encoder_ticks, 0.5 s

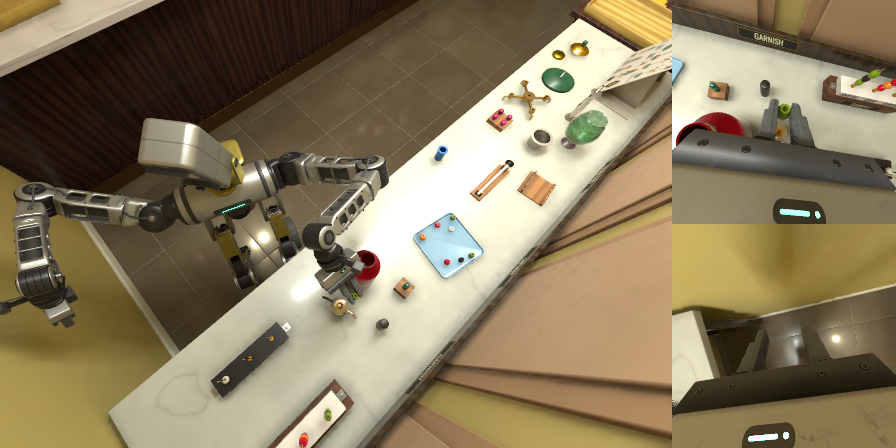R joints 58 122 -36 121 -86 98 78, 236 -529 970, 13 -39 -91, -95 -31 0, 45. L joints 126 43 -93 99 -101 94 70, 524 223 1075, 66 20 -73, 30 -95 1, 17. Torso joints 243. Base. Camera 618 96 1905, -33 18 -92, 41 91 4
2709,3439,1640,3427,1071,3167,2931,45,3487,2536,993,3176,896,3113,2845,17,243,0,0,2048

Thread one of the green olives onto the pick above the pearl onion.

2709,3438,1643,3426,1072,3169,2931,45,3442,2387,1009,3178,867,2996,2865,15,242,0,0,2048
